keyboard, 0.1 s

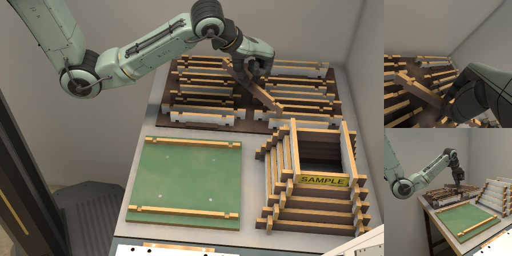R 143 706 838, 8 99 -7, 89 -4 45, 0, tips 19 45 148, 22 68 150, 8 53 76, -14 51 68. Base. Camera 818, -2 73 69, 100 2 0

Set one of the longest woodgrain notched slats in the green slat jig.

> a12 s19 e7
